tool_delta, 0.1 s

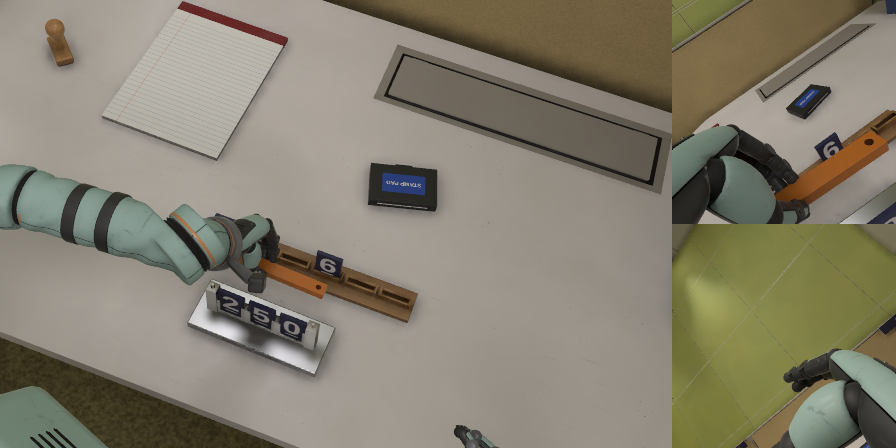R 164 815 237, -82 -16 55, 57 -29 77, 81, tips 13 -10 103, 18 89 104, 3 90 105. L -8 1026 580, 24 97 -8, -35 1 -94, 14, tips 12 -27 104, 18 -53 106, 4 -54 105. Camera 1168, 7 84 53, 100 -8 0

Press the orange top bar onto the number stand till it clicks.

R500500500 L502525513499500500487t501489497i499508497m500503499
